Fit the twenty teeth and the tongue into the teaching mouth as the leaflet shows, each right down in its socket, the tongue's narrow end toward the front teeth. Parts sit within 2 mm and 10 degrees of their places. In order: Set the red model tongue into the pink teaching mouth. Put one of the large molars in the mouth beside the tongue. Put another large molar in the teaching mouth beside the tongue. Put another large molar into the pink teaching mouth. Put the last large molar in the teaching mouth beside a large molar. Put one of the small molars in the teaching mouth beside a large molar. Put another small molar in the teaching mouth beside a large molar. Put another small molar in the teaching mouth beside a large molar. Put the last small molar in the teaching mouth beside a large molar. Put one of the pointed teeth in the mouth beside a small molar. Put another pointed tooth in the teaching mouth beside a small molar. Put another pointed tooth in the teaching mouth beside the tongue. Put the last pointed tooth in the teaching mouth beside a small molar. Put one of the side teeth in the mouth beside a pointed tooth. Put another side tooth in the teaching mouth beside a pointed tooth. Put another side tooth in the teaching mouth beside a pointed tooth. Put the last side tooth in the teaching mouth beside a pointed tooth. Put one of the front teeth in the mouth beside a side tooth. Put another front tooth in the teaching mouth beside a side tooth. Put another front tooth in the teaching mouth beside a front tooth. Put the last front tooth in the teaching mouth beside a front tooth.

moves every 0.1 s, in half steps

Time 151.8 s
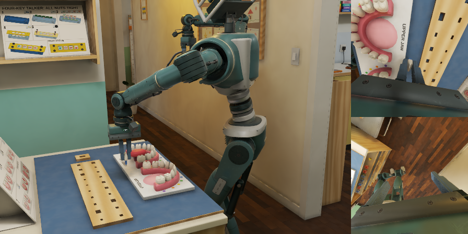C515 R516558760500600500535500594110e589506775 L453624564500600499404499470013e510536526

L552500615502510498500
L552500613500508498500
L552500613500508500500
L552500613500510500500
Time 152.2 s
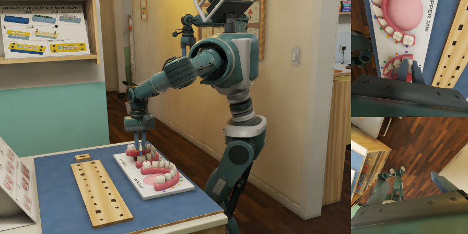C515 R516558760500600500535500594110e589506775 L463624586500600499403500476013e501542529

L549500609502510498500e429546541
L545502601502508498500
L535506580500506500500
L525516550500504500500
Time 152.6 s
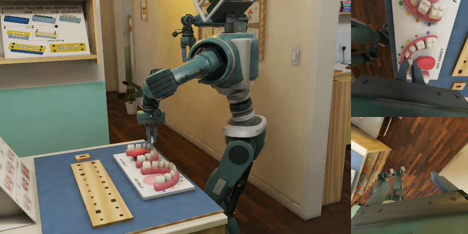C515 R516558760500600500535500594110e589506775 L473624610500600500401500483013e486552538

L512524524
L504532508
L500528502
L498514500
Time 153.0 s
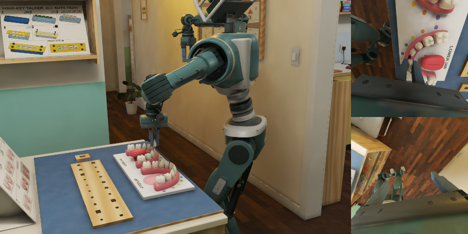C515 R516558760500600500535500594110e589506775 L475630613500600500401500484013e484556541

L500504500
hold
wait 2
L500506502
L498512502500502500500
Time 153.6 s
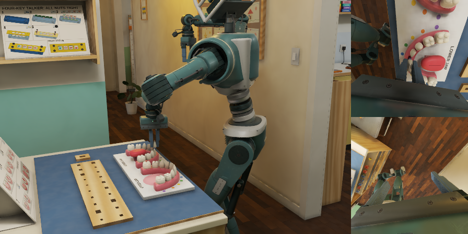C515 R516558760500600500535500594110e589506775 L475631613500600500401500484013e483556542

L498516502
L500518500
L500520500
L500522500
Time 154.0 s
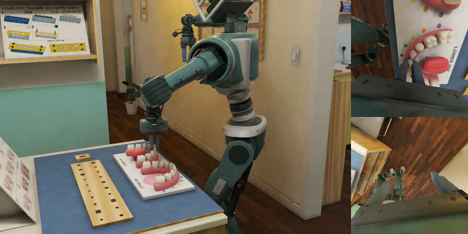C515 R516558760500600500535500594110e589506775 L475635614500600500401500485013e483558543

L500520500
L500516500
hold
hold
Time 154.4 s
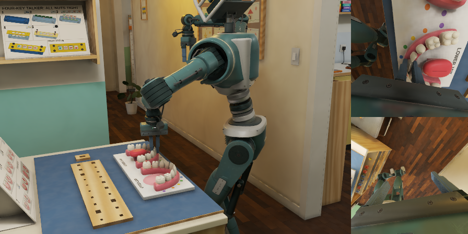C515 R516558760500600500535500594110e589506775 L475638614500600500401500485013e483559543

hold
L500502500500500500516
L500500500
L500488500
L498470500
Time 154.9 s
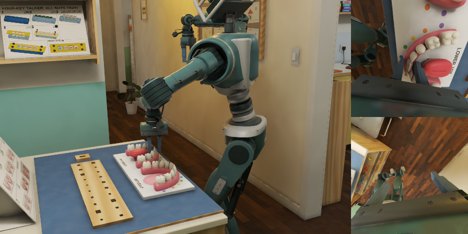C515 R516558760500600500535500594110e589506775 L475637614500600500401500485029e483559543

L492448498
L482432492
L458422483
L434424473
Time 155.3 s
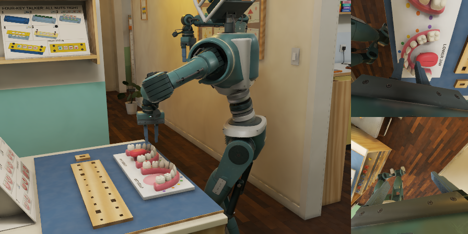C515 R516558760500600500535500594110e589506775 L472626613500600500401500485029e485553540

L422440469
L426460471
L446478481
L472492490
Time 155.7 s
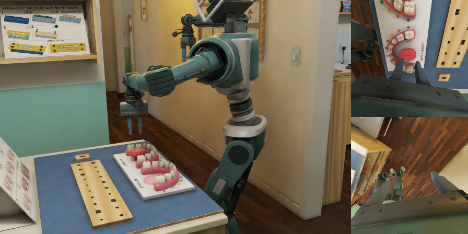C515 R516558760500600500535500594110e589506775 L455614606500600500401500485029e486549538

L490498496
hold
hold
L500500500
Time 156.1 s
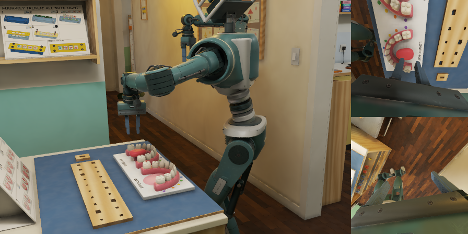C515 R516558760500600500535500594110e589506775 L454613605500600500401500485029e486549538

hold
hold
hold
hold
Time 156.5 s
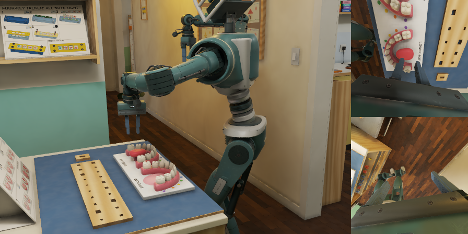C515 R516558760500600500535500594110e589506775 L454613605500600500401500485029e486549538

hold
hold
hold
hold
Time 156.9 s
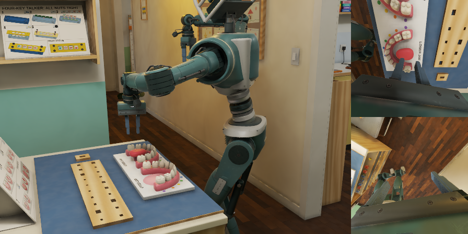C515 R516558760500600500535500594110e589506775 L454613605500600500401500485029e486549538

done
